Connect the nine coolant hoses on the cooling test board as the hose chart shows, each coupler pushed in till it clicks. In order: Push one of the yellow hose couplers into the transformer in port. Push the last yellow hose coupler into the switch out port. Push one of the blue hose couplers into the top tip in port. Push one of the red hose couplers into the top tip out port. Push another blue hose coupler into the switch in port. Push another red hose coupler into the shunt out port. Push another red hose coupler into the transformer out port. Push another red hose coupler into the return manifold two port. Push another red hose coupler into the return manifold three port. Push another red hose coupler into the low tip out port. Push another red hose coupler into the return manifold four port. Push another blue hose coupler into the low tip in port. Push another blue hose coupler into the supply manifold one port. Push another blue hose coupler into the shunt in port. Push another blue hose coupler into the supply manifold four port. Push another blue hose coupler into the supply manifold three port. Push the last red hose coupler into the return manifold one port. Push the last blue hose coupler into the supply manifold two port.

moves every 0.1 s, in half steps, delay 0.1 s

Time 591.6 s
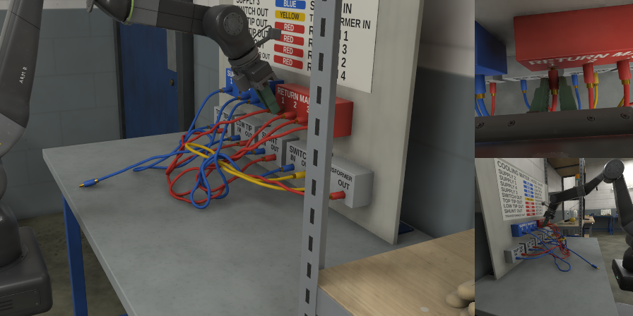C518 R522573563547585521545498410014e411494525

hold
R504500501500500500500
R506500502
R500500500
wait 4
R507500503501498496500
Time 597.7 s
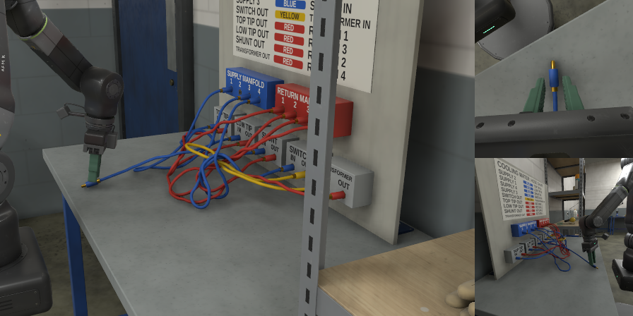C518 R412619568485599499492500600026e383487527

R496514499
R500506500
hold
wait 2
R499498497500500500475
hold
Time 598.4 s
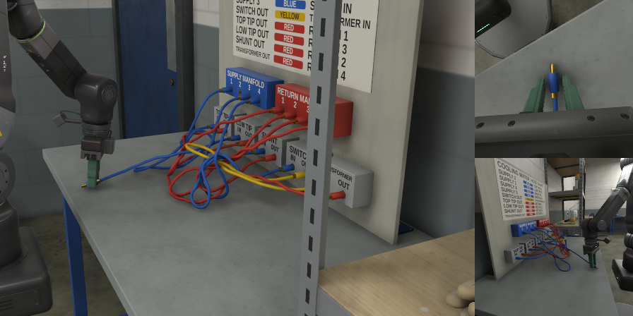C518 R412622568488599499492500600026e383488529

hold
R500500500
hold
hold
R504488500500502500500
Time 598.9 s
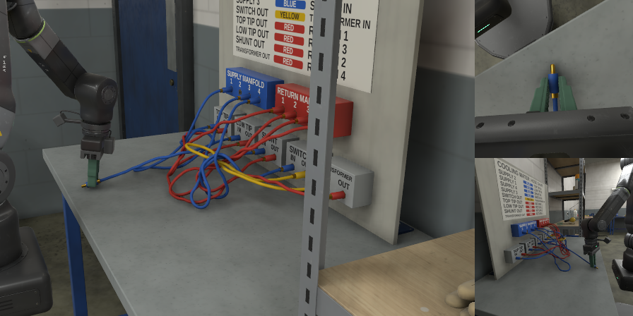C518 R412622568488599499492500600014e383488529

R512468503500506500500
R526452510501522503500
R546442520500546506500
R558442527501564509500
R563450531501570507500
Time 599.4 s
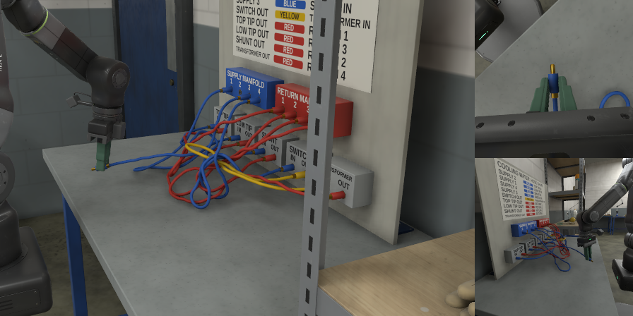C518 R419611572485599503518500598014e383487524

R563456531503570508500
R561458531503570508500
R559458530504570506500
R560460533507570505500
R560460533507570503500
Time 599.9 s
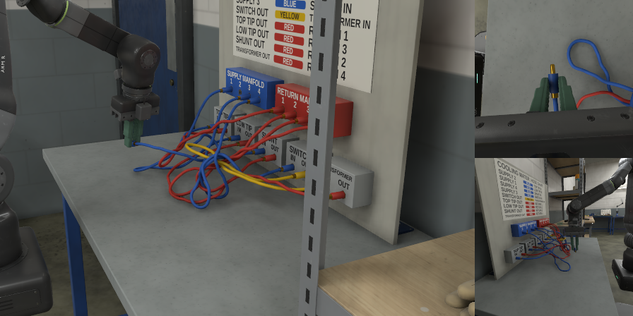C518 R437599580485597517576500565014e387487523

R561460531507570503500
R559458530507572503500
R561458531508572501500
R561460531509570499500
R561460531510570497500
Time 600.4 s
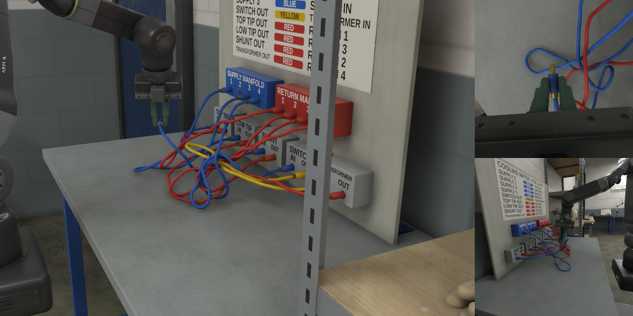C518 R454587589499595531600500502014e389487522

R559458530510572497500
R559458530508572497500
R563460531508572497500
R566462535509572495500
R571468537507568494500
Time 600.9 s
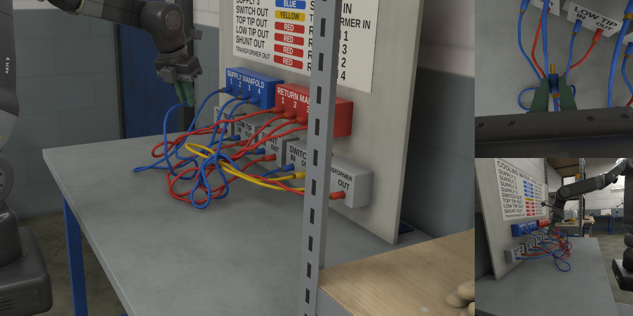C518 R472576598524592530578500438014e390488525

R579478540505562493500
R573490538502546494500
R555502528501522496500
R533506515
R513504505
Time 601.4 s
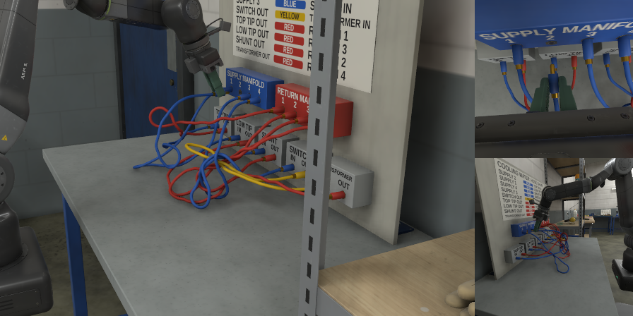C518 R490573608538591520547500412014e400494538

hold
hold
R499498497500502500500
hold
R504496501
R515494506499502502500
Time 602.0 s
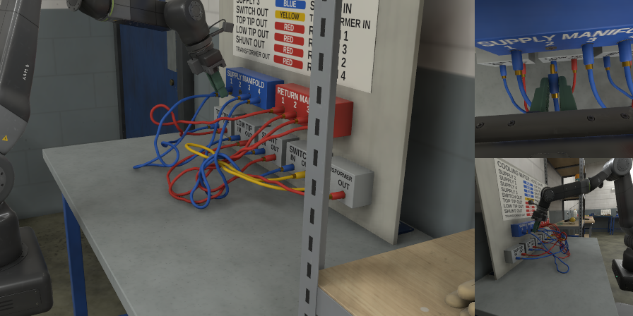C518 R491574608538590520546500411014e401494539

R520496508499502504500
R517498507
R513498505
R511496504
R507498503
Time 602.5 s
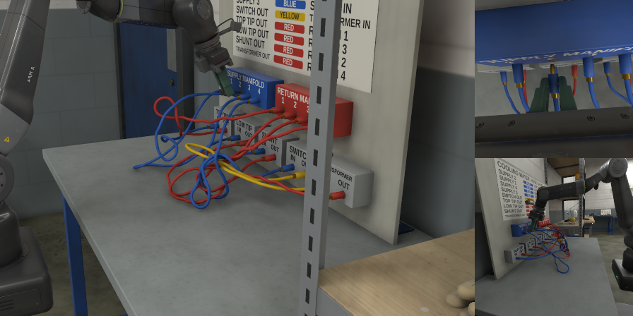C518 R495573610537591518546500411014e405497543

hold
hold
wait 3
R511498504
R522498511501500498500
R529498514502500494500
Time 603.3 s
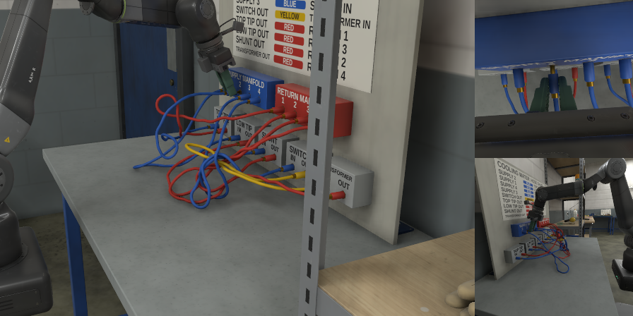C518 R497573611536592518546500411014e406498544

R527498513505500493500
R512496507504500495500
R496496499501500498500
R493494495
hold
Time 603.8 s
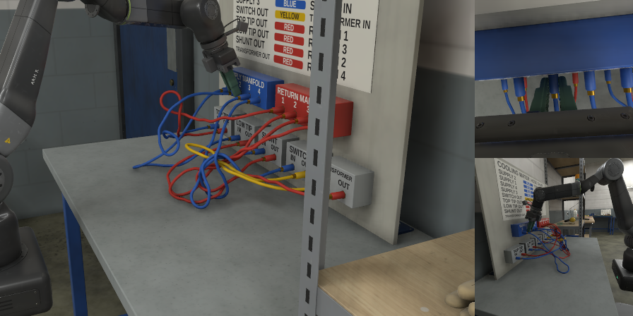C518 R499574613537591518546500411014e408499545

R495494496500500500500
hold
R497498497
hold
hold
hold
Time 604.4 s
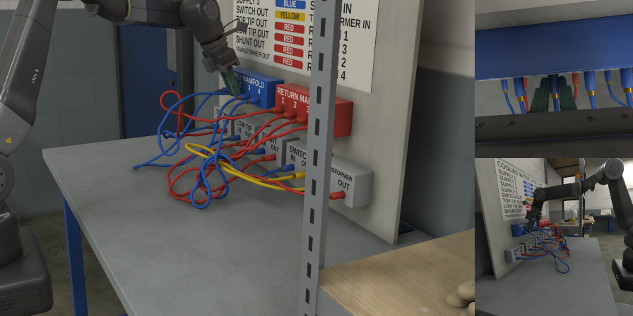C518 R499574613537591519546500411014e407499545

R497498497500500500527
hold
hold
hold
hold
hold
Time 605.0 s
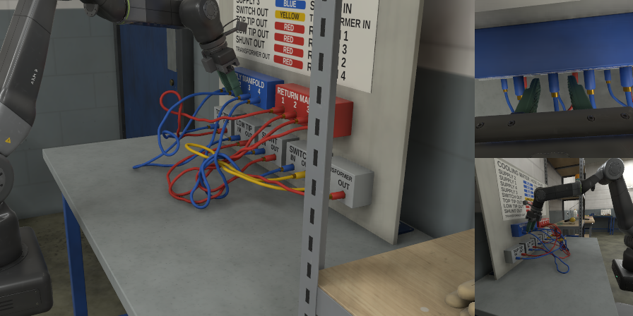C518 R499574612537591519546500411041e407499545

R499496497
R490480492
R480462481
R468448455
R462444427
R463450404
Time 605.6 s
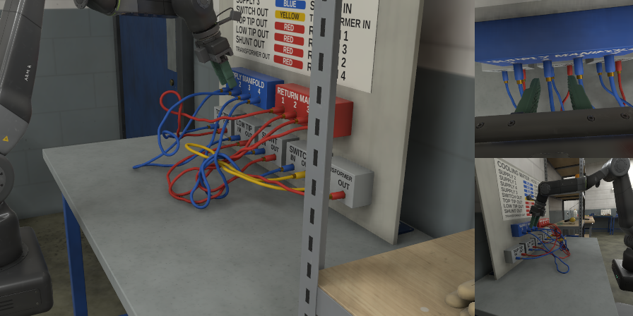C518 R494565606537591519546500411041e403495540

R463458393501500498500
R463464388
R463466386501500498500
R465466387
R463466388
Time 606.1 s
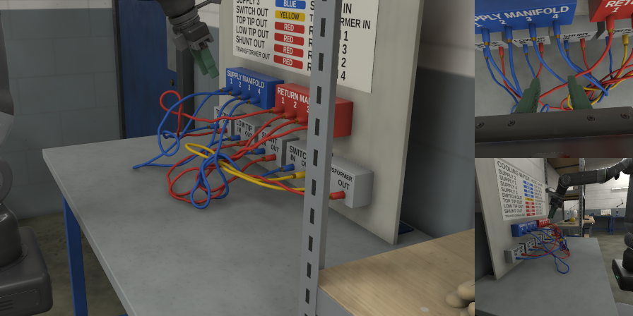C518 R484554576539590520546500411041e386486517

R463466388500500500500
R465466389501498498500
R466466392
R467468399
R474476419498500499500
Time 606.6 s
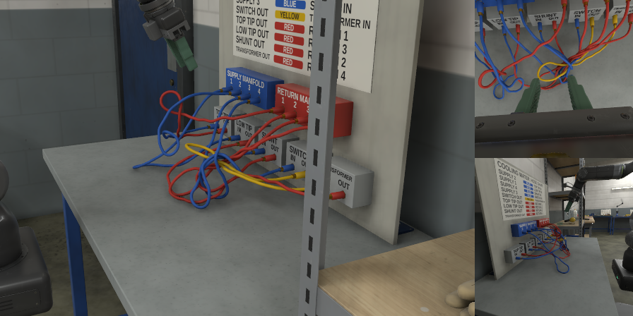C518 R474545545540589522547501412041e366484501

R482484443
R492490471
R499496491
hold
R500500500
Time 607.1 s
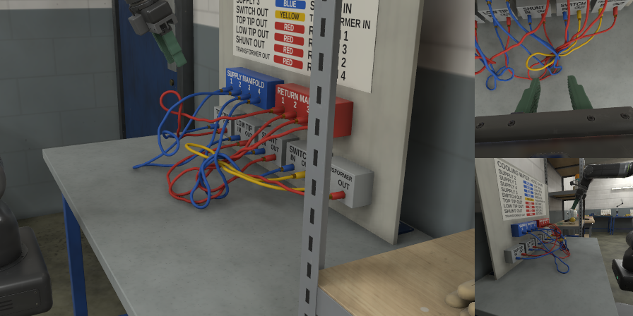C518 R470542535540589521547500412041e358485497

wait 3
R502500501
hold
hold
R500500500
hold
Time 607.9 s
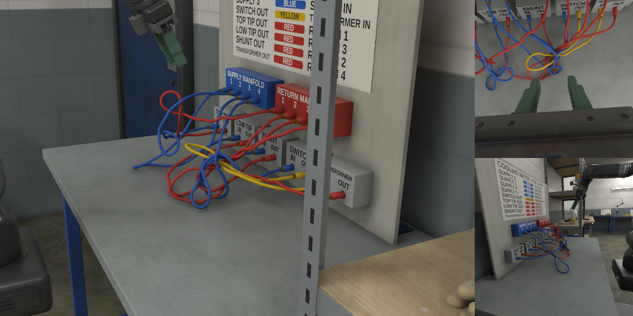C518 R470542535540589521547500412041e358485497

hold
hold
hold
R500500500
hold
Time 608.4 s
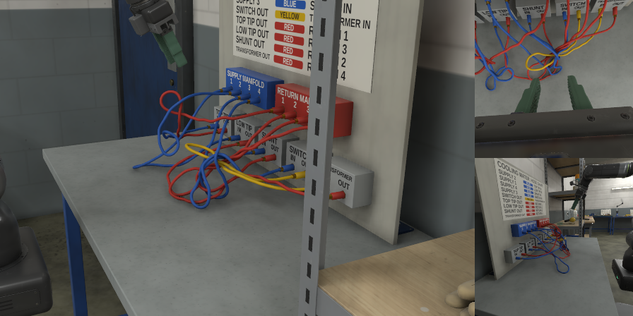C518 R470542535540589521547500412041e358485497

done
